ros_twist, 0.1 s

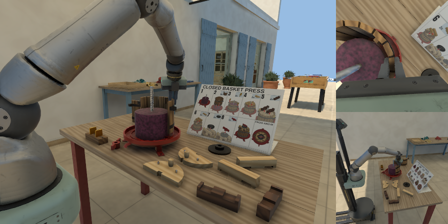R 665 84 199, 20 23 -95, 77 -64 0, 12. Base. Camera -27 -483 361, 74 63 -23, 65 -76 1

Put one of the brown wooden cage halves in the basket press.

twist: {linear: {x: -0.017, y: 0.008, z: -0.011}, angular: {x: 0.00, y: 0.00, z: 0.00}}
gripper: {position: 0.000}
cmd_vel: {linear: {x: 0.000, y: 0.000}, angular: {z: 0.00}}
